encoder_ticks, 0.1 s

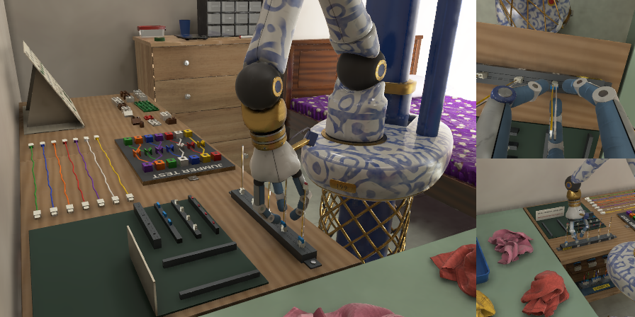R joints 15 33 13 112 -2 50 -37, 429 -6 55, -24 11 -96, 79 59 -13, 22, tips 0 -19 146, 16 10 147, -16 10 146. Torso joints 480. Camera 1073 298 430, -79 -50 -36, -54 84 1
2218,2428,2195,3318,2022,2618,1623,22,0,-19,146,16,10,147,-16,10,146,480

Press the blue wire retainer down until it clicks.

2237,2466,2200,3266,2051,2694,1615,22,0,-19,146,16,10,147,-16,10,146,480
